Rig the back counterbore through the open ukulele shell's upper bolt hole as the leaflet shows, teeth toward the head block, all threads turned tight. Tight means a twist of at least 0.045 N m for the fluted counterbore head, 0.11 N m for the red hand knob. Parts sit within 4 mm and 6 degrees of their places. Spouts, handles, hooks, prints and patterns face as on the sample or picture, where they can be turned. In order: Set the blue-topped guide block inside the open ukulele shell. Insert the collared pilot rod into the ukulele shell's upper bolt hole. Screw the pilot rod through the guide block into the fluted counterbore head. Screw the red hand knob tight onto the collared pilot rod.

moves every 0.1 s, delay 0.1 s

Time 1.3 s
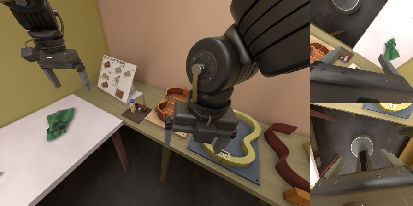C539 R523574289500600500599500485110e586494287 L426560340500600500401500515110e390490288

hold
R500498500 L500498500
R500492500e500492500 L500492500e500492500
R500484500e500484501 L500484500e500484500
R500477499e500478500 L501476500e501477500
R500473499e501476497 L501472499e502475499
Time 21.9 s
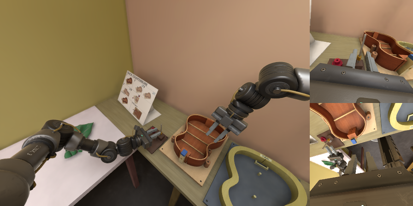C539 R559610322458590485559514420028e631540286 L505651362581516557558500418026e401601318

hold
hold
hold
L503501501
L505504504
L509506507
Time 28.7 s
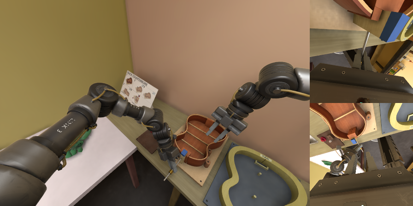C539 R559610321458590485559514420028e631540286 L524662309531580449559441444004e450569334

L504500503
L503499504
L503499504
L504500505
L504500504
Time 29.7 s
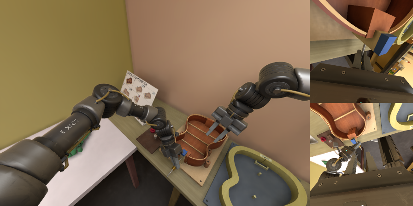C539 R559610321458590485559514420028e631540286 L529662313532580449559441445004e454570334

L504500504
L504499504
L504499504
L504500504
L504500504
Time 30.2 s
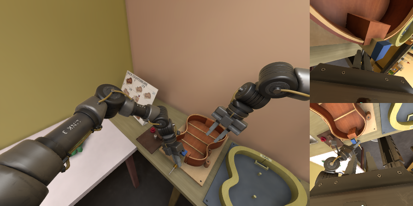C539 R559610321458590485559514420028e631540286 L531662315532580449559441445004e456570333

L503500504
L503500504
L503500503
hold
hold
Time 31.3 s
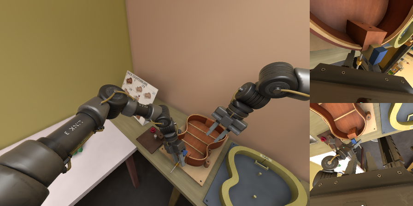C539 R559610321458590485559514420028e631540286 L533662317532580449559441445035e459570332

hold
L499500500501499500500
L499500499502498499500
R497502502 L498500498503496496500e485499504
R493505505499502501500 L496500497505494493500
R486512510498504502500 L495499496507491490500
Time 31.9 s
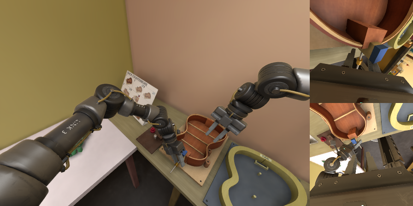C539 R558611322458590485559514420028e631540287 L532662317537580453559441445035e456570333

R477519516497507503500 L494498496509489488500
R470526523497509504500 L494498496509488487500
R465531527496511505500 L495497496509488487500
R463534529496512506500 L496497497509488488500
R462534529496512506500 L496498497509487488500
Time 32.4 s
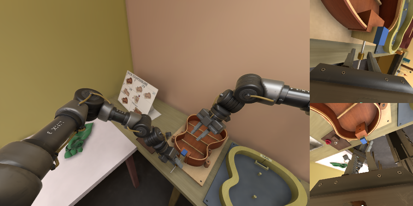C539 R545623333450585486545512412028e624550295 L530661314561575476557437447035e436575334

R463534529496512506500 L497499497509487488500
R463534529496512506500 L497498497509488487500
R462534530495512506500 L497498498510488487500
R462534530496512506500 L497498499509487488500
R462534530496512506500 L498498500509486488500
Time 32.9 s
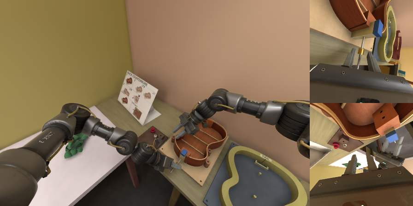C539 R525641348439578491524507403028e608567306 L528660313579562504554434448035e419589329

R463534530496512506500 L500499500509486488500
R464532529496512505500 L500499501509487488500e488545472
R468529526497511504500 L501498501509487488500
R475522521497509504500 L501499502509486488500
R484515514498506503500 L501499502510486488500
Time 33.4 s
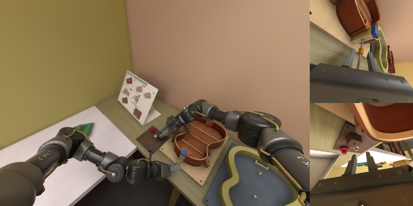C539 R507658362431572498504501400028e586583311 L528659314585542532553431451035e411611316

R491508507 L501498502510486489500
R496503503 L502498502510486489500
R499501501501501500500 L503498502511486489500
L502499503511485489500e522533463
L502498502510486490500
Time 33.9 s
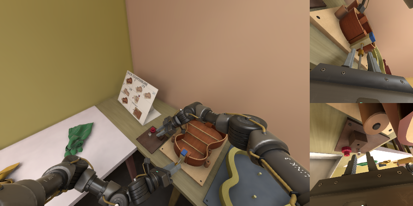C539 R504661365429571500500500400028e578586311 L528659315580518558552429451035e414632297

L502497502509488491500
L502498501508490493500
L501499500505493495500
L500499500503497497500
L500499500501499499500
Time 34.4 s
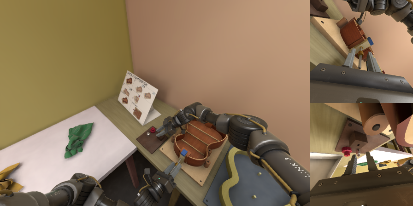C539 R504661365429571500500500400028e578587311 L528659316569501572551429452035e424643283

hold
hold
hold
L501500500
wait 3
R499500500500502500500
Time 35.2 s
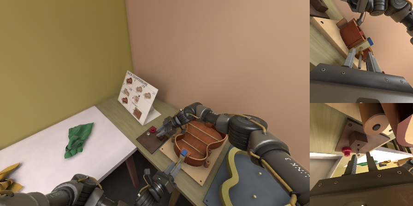C539 R504661365429571500500500400028e579587311 L528659316569500572551429451035e425643283

R497500501500504500500
R494501501499508500500
R491501502500512500500
R489502501500515500500
R488502502500518500500
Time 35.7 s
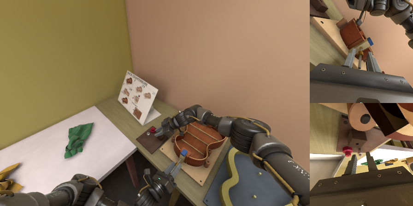C539 R501662366430571510487500401028e581589310 L528659316569500572551429451035e425643283

R487501502500519501500
R488502502500519501500
R488502503500519500500
R488502502500519500500
R489501501501517500500
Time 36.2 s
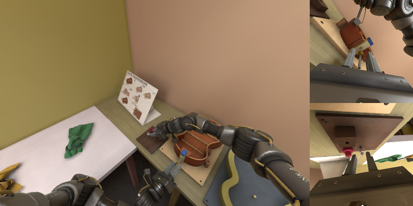C539 R495663367436571530457499410028e584597306 L528659316569500572551429451035e425643283

R491501501501514500500
R494500501500510500500
R497501501500506500500
R498501500500503500500
hold
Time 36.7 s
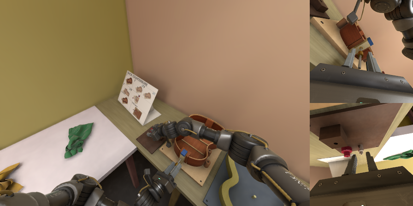C539 R491663368444571544438500422028e582602304 L528658316569500572551429451035e425643283

hold
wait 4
R498504502 L500500500501500499489
R496509504 L499501500
R493515505
R493516507 L499501499501499499500
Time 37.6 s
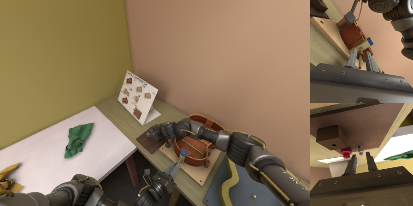C539 R490665368445571544437500422028e580603304 L528659316569499572551429451024e425644283

R493514506 L500501499
R495509504 L500502499e499503495
R498505501 Le498502496
hold
hold
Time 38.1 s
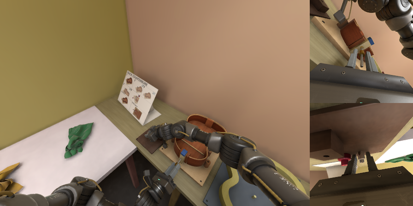C539 R487671371445571544437500422028e574605304 L528659316568498573551429451024e425644281

R500500500500500500472 L500499501501500500487
hold
L500500500
hold
hold
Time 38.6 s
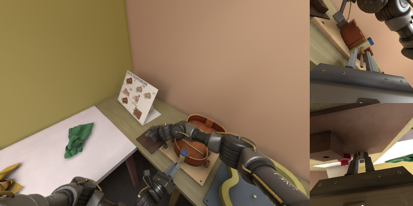C539 R487671371445571544437500422018e574605304 L528659316568497573551430450024e425644281

hold
L501500500
L503500503499500500500
L505499505
L508499509499501501500
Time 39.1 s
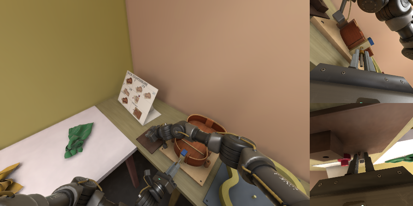C539 R487671371445571544437500422018e574605304 L529659316568498573551429450015e425644281

L511499511
L511500511499500501500
L509499509
L506499506
L503500504
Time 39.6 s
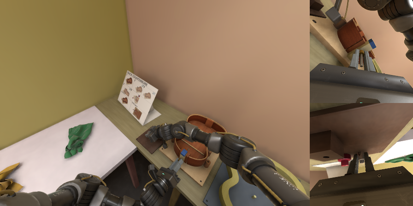C539 R487671371445571544437500422018e574605304 L534659322569500573551429451015e429643284

hold
L501500501
hold
hold
R501496500 L501499501490500489500
R501491500 L501499501479500478500
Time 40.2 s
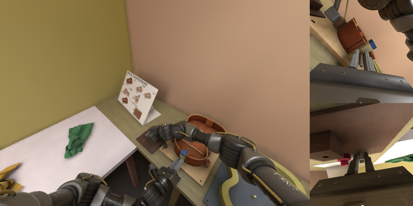C539 R487671371445571544437500422018e574605304 L534659322569500573550428452015e429643284

R504486500498502500500 L501500501470501468500e496503492
R506482498495504500500 L501500501464500462500
R511481496491506500500 L501500501461500460500
R515481494487508500500 L501500501461500459500e496506488
R519483493485510500500 L501500501462500459500
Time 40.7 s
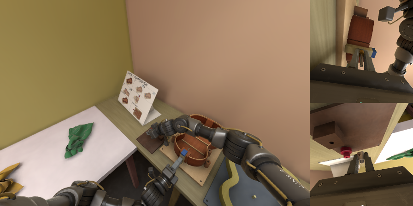C539 R491663370448574541432493427018e578601306 L534659322569500573493400507015e428646279

R520485492484511500500 L501500501461500459500
R520486491483511500500 L501500501461500459500
R520485491483511500500 L501500501462500459500e498504487
R520485492483511500500 L501500501462500459500
R520486491483511500500 L501500501461500459500
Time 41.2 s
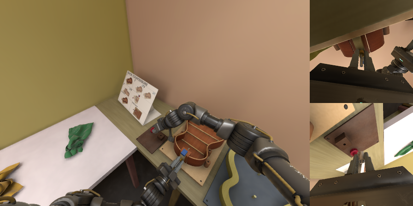C539 R501655365454584528420474446018e581594308 L534659322569500573435456562015e426648271

R521486491483511500500 L501500501461500459500
R521488490483511500500 L501500501462500460500e500504486
R522490490483511500500 L501500501461500459500
R523493490483511500500e506481505 L501500501461500458500
R524494490483511500500e509476505 L501500501461500458500
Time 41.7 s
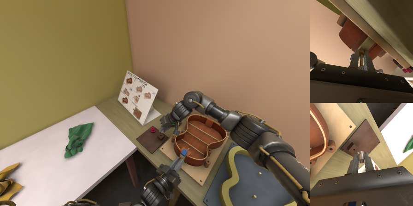C539 R512648360458590510411462474018e583587310 L534659322569500572439554558015e426651263

R525494489483511500500e510477504 L501500501461500459500
R525495489483511500500e510479502 L501500501461500460500
R524495489483511500500e509480502 L501500501461500460500
R524494489483511500500e508481502 L501500501461500459500
R523494489484511500500e509482501 L501500501462499459500
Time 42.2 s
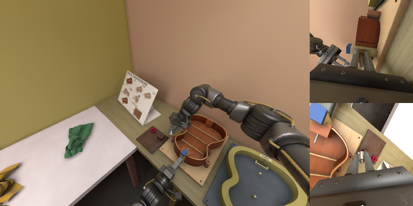C539 R524645354458590491409458505018e588576312 L534659322569500572501600499015e427652254

R523495490484511500500e507484500 L501500501461499460500
R524498489483511500500e505486500 L501500501462500460500
R523501489483511500500e503490501 L501500501466500464500
R522504490484511500500e503493500 L501500501473500471500
R522506490484511500500e501495501 L500500501484500484500
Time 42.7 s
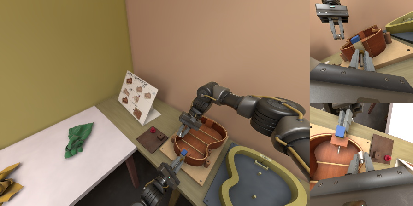C539 R535644349455586475413463532018e592569312 L534659322569500573557563447015e430654244

R522507490484511500500e499497501
R521508490483511500500e496498501
R520508491484510500500e493502502
R519509492485509500500e492505502 L501500501500500500500
R516511492487508500500e493507501
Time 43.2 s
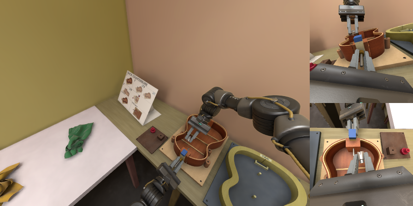C539 R547648343447575460423478560018e591567312 L534659322569500573564546439015e431654243

R512513494491506500500
R507513497495504500500
R503510498
R501507500
hold
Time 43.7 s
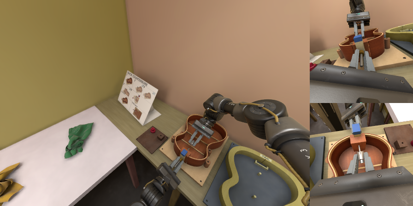C539 R552654341444570456428486568018e588572313 L534659322569500572564546439015e431654243

R500502500
hold
hold
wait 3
R500501500
R500503500
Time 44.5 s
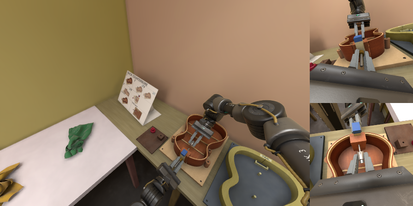C539 R552655341444570456428486568018e588573313 L534659322569500572564546439015e431654243

R500505500
R500506500
R500506500
R500506500
R500506500
